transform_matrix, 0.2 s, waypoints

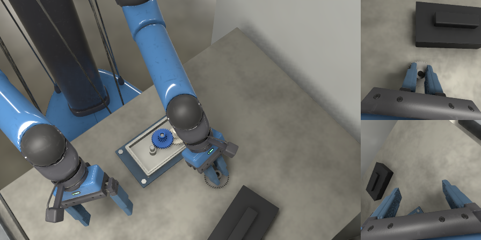R 548 -27 123, 50 21 -84, -23 -91 -36, 94. L 547 248 27, 49 20 -85, 38 -93 0, 21. Base. Camera 762 52 981, -37 16 -91, 40 92 0
right matrix: 0.835 -0.227 0.501 0.548 -0.370 -0.906 0.206 -0.027 0.407 -0.357 -0.841 0.123; gripper: 0.094
left matrix: 0.787 0.376 0.489 0.547 0.318 -0.927 0.200 0.248 0.529 -0.002 -0.849 0.027; gripper: 0.021
base: 0.000 0.000 0.000

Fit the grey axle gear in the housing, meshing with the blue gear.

right matrix: 0.835 -0.227 0.501 0.548 -0.370 -0.906 0.207 -0.027 0.407 -0.358 -0.840 0.123
left matrix: 0.786 0.376 0.491 0.547 0.318 -0.927 0.201 0.247 0.530 -0.002 -0.848 0.034; gripper: 0.000
